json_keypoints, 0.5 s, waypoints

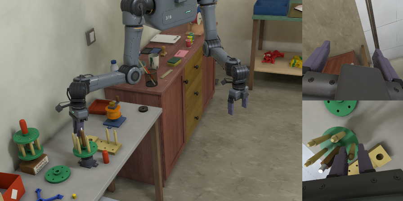R 167 -701 162, 2 -19 -98, -100 1 -3, 24. L 459 61 98, 0 0 -100, 0 -100 0, 94. Base. Camera 1514 -1219 1092, -71 50 -49, 60 79 -7
{"right": {"points": [163.9, -678.0, 279.6, 188.5, -701.0, 162.4, 144.7, -700.5, 161.3]}, "left": {"points": [459.2, 60.7, 217.7, 459.2, 3.6, 97.7, 459.2, 117.6, 97.7]}, "base": [0.0, 0.0, 0.000]}

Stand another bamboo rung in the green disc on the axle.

{"right": {"points": [173.7, -629.9, 302.8, 197.4, -652.1, 185.2, 153.5, -651.7, 184.5]}, "left": {"points": [459.3, 60.5, 217.7, 459.3, 3.5, 97.7, 459.3, 117.5, 97.7]}, "base": [-0.1, 0.0, 0.000]}
